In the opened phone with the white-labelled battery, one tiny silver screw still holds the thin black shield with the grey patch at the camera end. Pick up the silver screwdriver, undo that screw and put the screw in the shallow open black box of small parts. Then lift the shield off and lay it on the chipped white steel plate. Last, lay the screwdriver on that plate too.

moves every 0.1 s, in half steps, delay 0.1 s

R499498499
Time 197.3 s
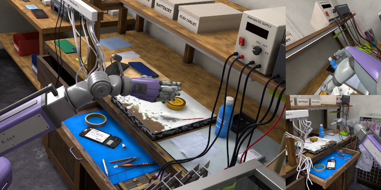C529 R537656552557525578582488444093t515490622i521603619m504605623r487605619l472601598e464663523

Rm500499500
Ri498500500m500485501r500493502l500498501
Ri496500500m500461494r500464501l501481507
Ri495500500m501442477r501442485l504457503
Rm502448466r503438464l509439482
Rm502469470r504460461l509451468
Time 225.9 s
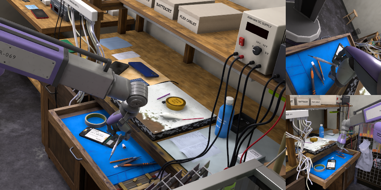C529 R506712544531595506421522558000t518538604i519555603m507533571r493529564l483531557e491648524

R499494510530526485500
R499494510530524485500
R500494508530524485500
R500494508530524485500
R500492511530524485500
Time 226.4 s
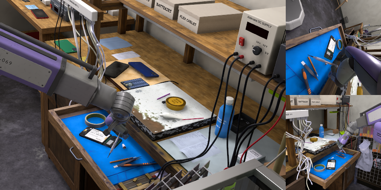C529 R507710548546586521439513578000t518538604i519555603m507533571r493529564l483531557e480651515

R500494508528524486500
R503496506527524487500
R503500503523524489500
R501508501518520490500
R501514501514516492500
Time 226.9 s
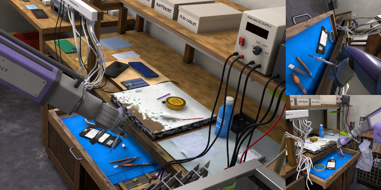C529 R508709550560574529458499591000t518538604i519555603m507533571r493529564l483531557e470657510

R500522500509508494500
R499526499
R499518499
hold
R499500499500500500500
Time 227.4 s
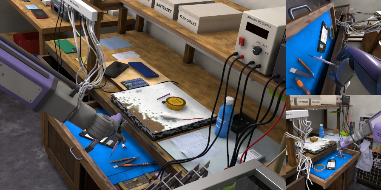C529 R508714551565570529464495593000t518538604i519555603m507533571r493529564l483531557e467664510

hold
hold
R499506499
R499510499t501509495i501493497m500500499
R499508499
hold
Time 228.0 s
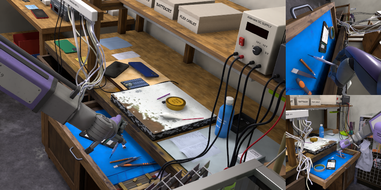C529 R508716551565570529465495593000t517538604i519556604m507533570r493529564l483531557e467665510

R499502499
hold
hold
R493498496497500508500
R487496493491498517500
R484496493490496521500
